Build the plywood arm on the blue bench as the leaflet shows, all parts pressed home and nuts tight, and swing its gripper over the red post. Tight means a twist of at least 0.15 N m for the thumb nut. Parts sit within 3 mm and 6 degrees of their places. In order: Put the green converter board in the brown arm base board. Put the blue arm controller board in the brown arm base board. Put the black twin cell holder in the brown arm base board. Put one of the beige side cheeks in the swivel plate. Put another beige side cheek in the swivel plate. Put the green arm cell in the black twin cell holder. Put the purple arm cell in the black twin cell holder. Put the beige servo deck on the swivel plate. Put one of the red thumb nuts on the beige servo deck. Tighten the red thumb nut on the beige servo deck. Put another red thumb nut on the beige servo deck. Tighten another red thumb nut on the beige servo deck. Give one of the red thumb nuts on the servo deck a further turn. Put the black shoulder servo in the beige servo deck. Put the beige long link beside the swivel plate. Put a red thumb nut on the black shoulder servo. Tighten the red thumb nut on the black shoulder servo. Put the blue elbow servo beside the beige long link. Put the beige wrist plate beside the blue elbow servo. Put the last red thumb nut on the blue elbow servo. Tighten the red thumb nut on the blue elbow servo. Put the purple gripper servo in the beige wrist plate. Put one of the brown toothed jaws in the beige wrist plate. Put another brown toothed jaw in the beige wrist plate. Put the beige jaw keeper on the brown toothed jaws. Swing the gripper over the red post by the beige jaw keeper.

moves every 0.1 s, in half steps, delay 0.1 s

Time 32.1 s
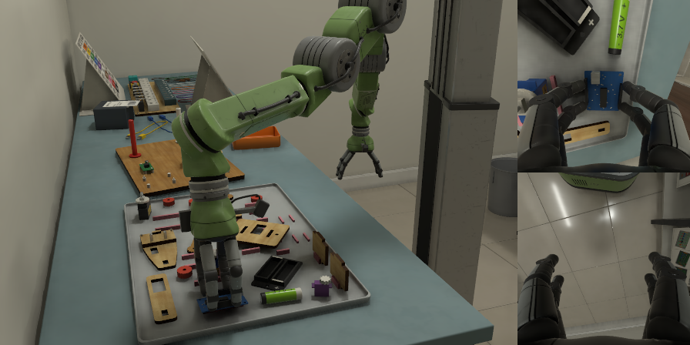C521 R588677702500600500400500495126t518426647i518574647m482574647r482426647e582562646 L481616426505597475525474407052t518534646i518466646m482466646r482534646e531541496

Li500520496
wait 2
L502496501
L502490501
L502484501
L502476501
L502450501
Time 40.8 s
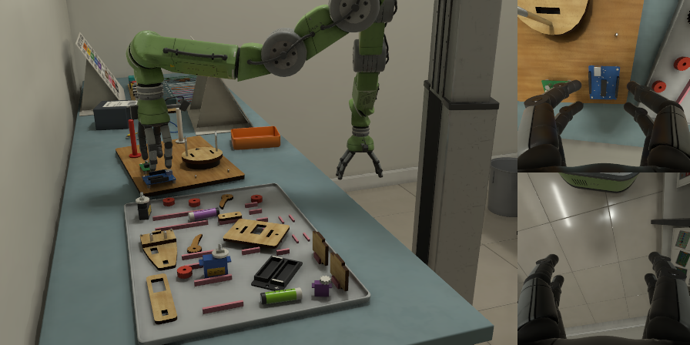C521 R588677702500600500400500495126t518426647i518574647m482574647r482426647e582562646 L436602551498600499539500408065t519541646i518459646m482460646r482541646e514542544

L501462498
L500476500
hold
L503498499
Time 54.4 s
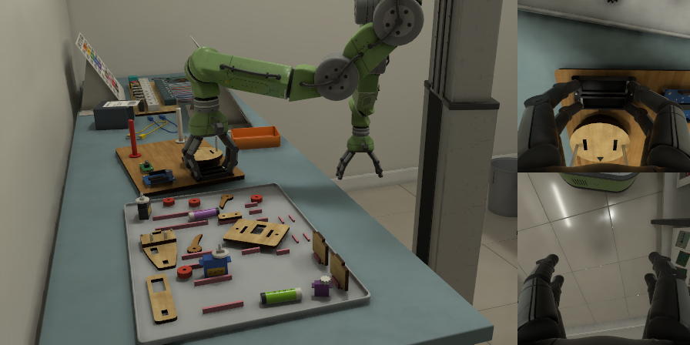C521 R588677702500600500400500495126t518426647i518574647m482574647r482426647e582564645 L468614560500600500407500462066t519541647i518459646m482459646r482541646e543557545

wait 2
L503502499t500493499i500510499m500510499r500490499
L503500499t500499500i500500501m500500501r500499500
L503498499t500501500i500499500m500499500r500501500
Lt500501500i500498500m500498500r500501500
L503492499t500502500i500498500m500498500r500502500
L503482499t500503500i500498500m500498500r500502500
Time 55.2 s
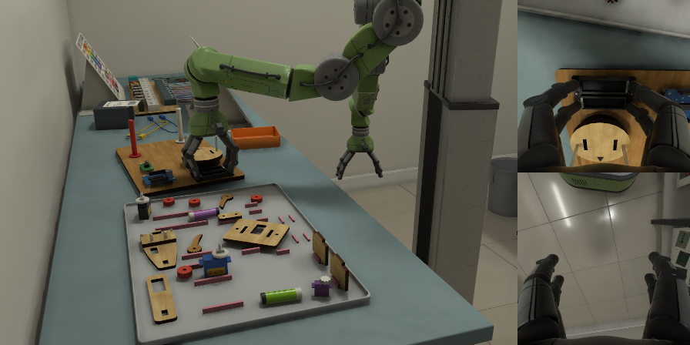C521 R588677702500600500400500495126t518426647i518574647m482574647r482426647e582564645 L468614560500600500407500463070t519543647i518456647m482457647r482543646e543557545

L503464499t500507500i500494500m500494500r500507500
L501448498t500506500i500495500r500506500
L501440498
L500440500t500501500
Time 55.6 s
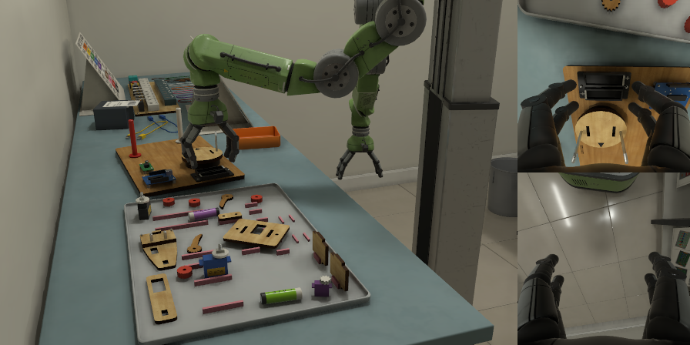C521 R588677702500600500400500495126t518426647i518574647m482574647r482426647e582564645 L468606560500600500407500463081t519549647i518452647m482452647r482549647e543555545

L502448501
L503460499
L503478499
hold
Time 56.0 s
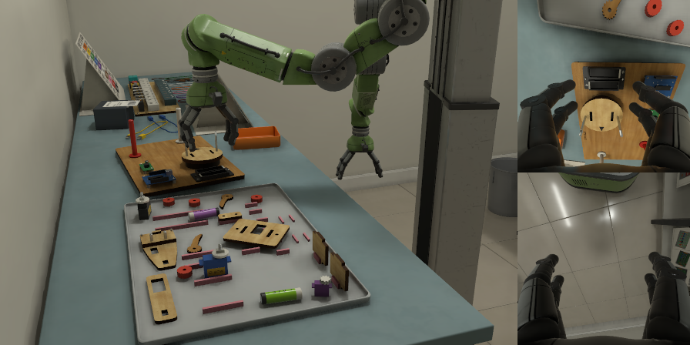C521 R588677702500600500400500495126t518426647i518574647m482574647r482426647e582564645 L468596560500600500407500463082t519549647i518451647m482451647r482549646e541551545

hold
hold
hold
L516498470t500494500i500506500m500506500r500494500
L530498437t500488500i500511500m500511500r500488500
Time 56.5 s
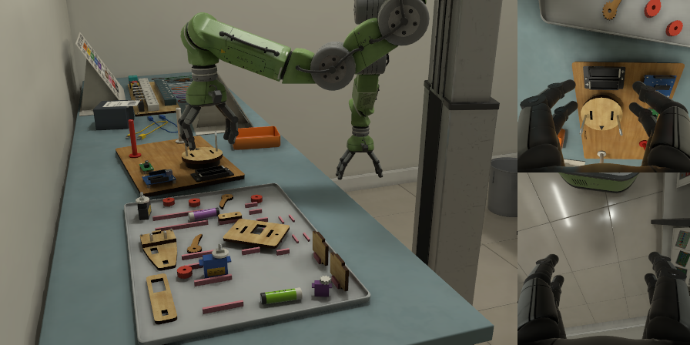C521 R588677702500600500400500495126t518426647i518574647m482574647r482426647e582564645 L468596560500600500407500463082t519549647i518451647m482451647r482549646e541551545

L539500408502502501500t500488500i500512500m500512500r500488500
L538498390500504500500i500512500m500512500r500488500
L531498380t500491500i500512500m500512500r500488500
L525500380498504499500t500489500i500512500m500512500r500488500
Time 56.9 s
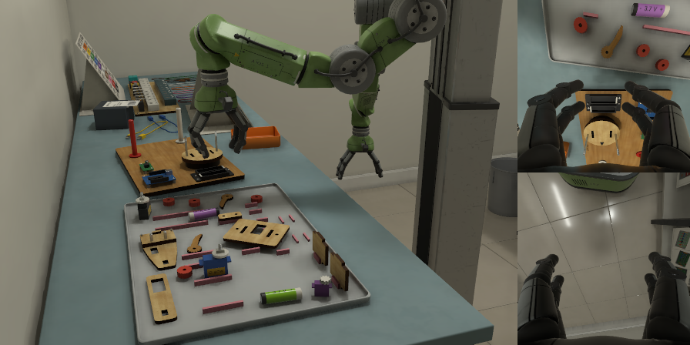C521 R588677702500600500400500495126t518426647i518574647m482574647r482426647e582564645 L475595540500600501407500464057t519537647i518464647m482464647r482536646e549552540

L522500381t500488500i500512500m500512500r500488500
L523500379498504499500t500488500i500512500m500512500r500488500
L529498380t500488500i500512500m500512500r500488500
L539500384498502499500t500498499i500503499m500503499r500497499
